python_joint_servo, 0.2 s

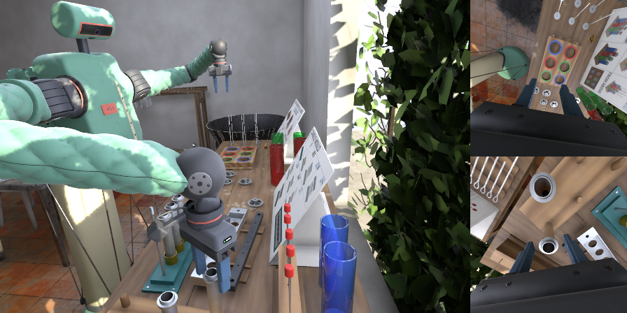R joints 104 69 -117 94 -86 75 -36, 760 -574 131, 0 0 -100, -86 50 0, 58. L joints 121 88 -99 136 -73 104 -30, 465 432 373, 0 0 -100, 99 17 0, 46. Torso joints 741. Camera 946 -962 510, -28 90 -32, 96 27 -7
right.servo_j([1.811, 1.199, -2.047, 1.643, -1.503, 1.309, -0.628])
right.gripper.move(0.058)
left.servo_j([2.108, 1.534, -1.733, 2.381, -1.282, 1.810, -0.517])
left.gripper.move(0.046)
torso.move(0.741)

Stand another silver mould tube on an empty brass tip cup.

right.servo_j([1.811, 1.198, -2.046, 1.642, -1.502, 1.310, -0.628])
right.gripper.move(0.023)
